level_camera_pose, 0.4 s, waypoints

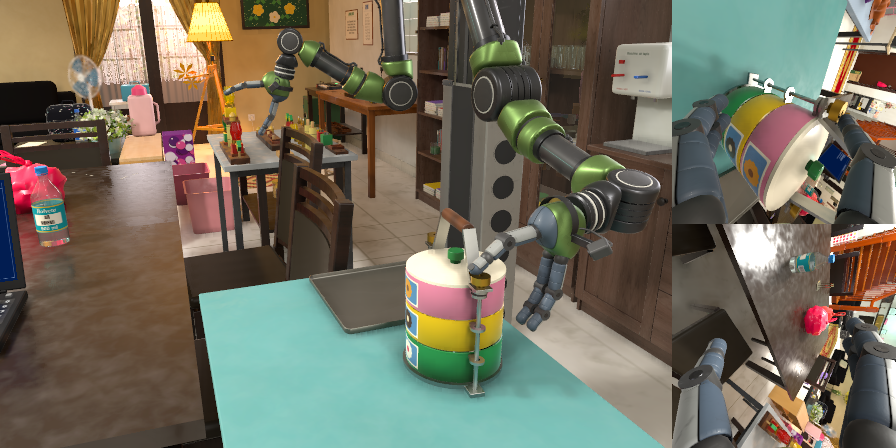R -268 201 1686, -80 59 -6, -59 -80 -5, 126, tips 0 -75 146, 12 74 147, -12 74 147. L 226 346 726, -66 69 -28, -64 -72 -27, 120, tips 0 70 145, 12 -67 147, -12 -68 147. Base. Camera 1288, -1 31 95, 100 3 0
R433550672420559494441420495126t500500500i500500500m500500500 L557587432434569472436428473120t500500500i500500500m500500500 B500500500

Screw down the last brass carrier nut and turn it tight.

R433550671420560494441420495126 L558588426434571473435429473105t500488503 B500500501
